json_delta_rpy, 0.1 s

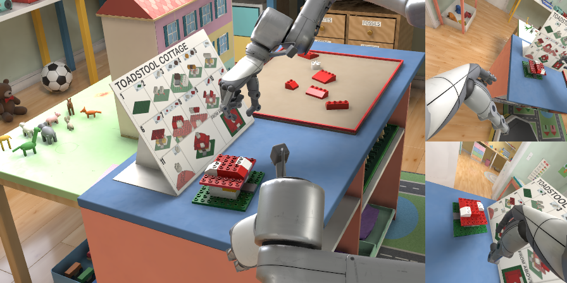R 602 -243 119, 1 7 -100, 91 42 4, 16, tips 16 28 122, 18 73 124, 7 47 80, -11 44 71. L 603 299 176, -53 -63 -57, -83 25 50, 104, tips 9 10 133, 25 -112 135, 6 -113 135, -11 -113 131. Base. Camera 719 974 716, -3 -88 -48, -100 7 -7

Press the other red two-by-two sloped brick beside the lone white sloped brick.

{"right": {"position": {"x": -9.4, "y": -16.5, "z": 0.0}, "rotation": {"roll": 0.0, "pitch": 0.0, "yaw": -6.1}}}
